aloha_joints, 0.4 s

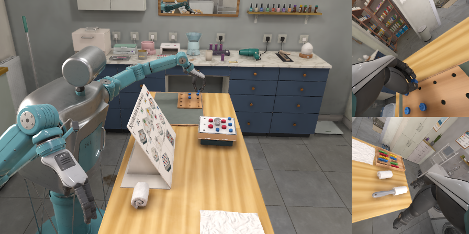R joints 145 84 -82 95 -106 105 -148, 465 -553 1073, 0 0 -100, 87 -50 0, 96, tips 15 -12 123, 21 106 124, 4 106 125. L joints 94 86 -59 69 76 -69 10, 517 693 912, 0 0 -100, -87 -49 0, 11, tips 15 -35 124, 24 -61 125, 7 -61 125. Torso joints 134. Base. Camera 836 -1047 1588, -23 87 -44, 97 26 1
[1.639, 1.510, -1.028, 1.197, 1.332, -1.208, 0.179, 0.11, 0.015, -0.035, 0.124, 0.024, -0.061, 0.125, 0.007, -0.061, 0.125, 2.527, 1.470, -1.424, 1.662, -1.856, 1.834, -2.588, 1.00, 0.015, -0.012, 0.123, 0.021, 0.106, 0.124, 0.004, 0.106, 0.125, 0.134, 0.000, 0.000, 0.000]

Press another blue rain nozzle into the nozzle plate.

[1.663, 1.487, -0.969, 1.470, 1.284, -1.343, 0.351, 0.00, 0.016, -0.043, 0.122, 0.023, -0.057, 0.123, 0.006, -0.057, 0.124, 2.526, 1.470, -1.424, 1.662, -1.856, 1.834, -2.588, 1.00, 0.015, -0.012, 0.123, 0.021, 0.106, 0.124, 0.004, 0.106, 0.125, 0.135, 0.000, 0.000, 0.000]
